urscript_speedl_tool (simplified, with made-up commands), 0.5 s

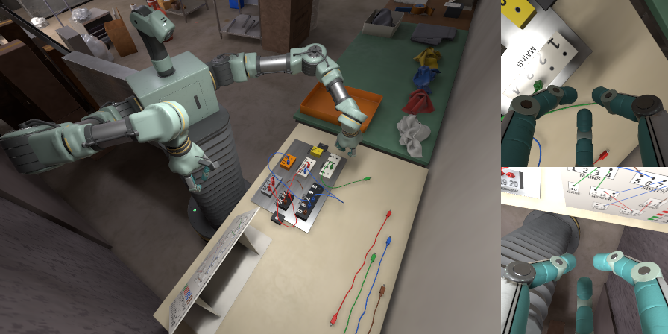R -214 547 364, 0 100 0, -81 0 -58, 23, tips 0 -19 146, 17 9 147, -17 10 147. L 350 790 645, 22 96 19, 73 -29 62, 20, tips 0 18 147, 15 -9 147, -15 -9 147. Base. Camera 947, -8 80 59, 99 10 0

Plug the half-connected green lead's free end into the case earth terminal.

right: speedl(in_tool([0.000, 0.000, 0.000, 0.00, 0.00, 0.00]), a=5)
right: rq_move(214)
right: set_thumb([0.000, 0.000, 0.000])
right: set_index([0.000, 0.000, 0.000])
right: set_middle([0.000, 0.000, 0.000])
left: speedl(in_tool([-0.122, -0.023, 0.074, -0.62, -0.14, 0.26]), a=5)
left: rq_move(219)
left: set_thumb([0.000, 0.000, 0.000])
left: set_index([0.000, 0.000, 0.000])
left: set_middle([0.000, 0.000, 0.000])
set_base([0.000, 0.000, 0.000])
